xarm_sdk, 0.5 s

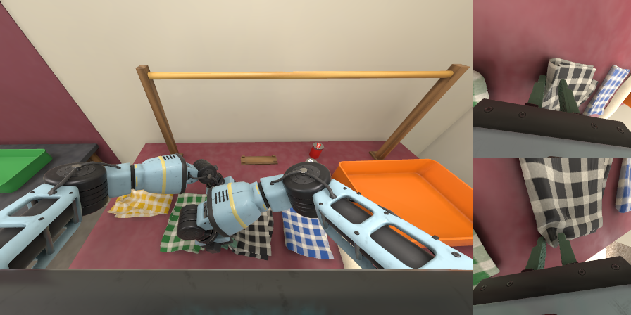R 292 24 824, -1 -47 -88, -1 -88 47, 24. L 468 15 827, -2 -48 -88, -2 -88 48, 24. Base. Head 0 45. Camera 115 0 1430, 71 0 -70, 0 -100 0
right.set_servo_cartesian([292.1, 24.4, 824.3, 152.2, 0.2, -0.6])
right.set_gripper_position(182)
left.set_servo_cartesian([467.8, 14.6, 826.7, 151.4, 0.5, -1.7])
left.set_gripper_position(188)
base.move(0.0, 0.0, 0.0)
head.move(0.1, 44.8)

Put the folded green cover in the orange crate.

right.set_servo_cartesian([292.6, 50.7, 838.0, 162.4, 0.3, -0.6])
left.set_servo_cartesian([468.0, 40.9, 839.5, 161.7, 0.2, -1.6])
base.move(0.0, -0.1, 0.0)
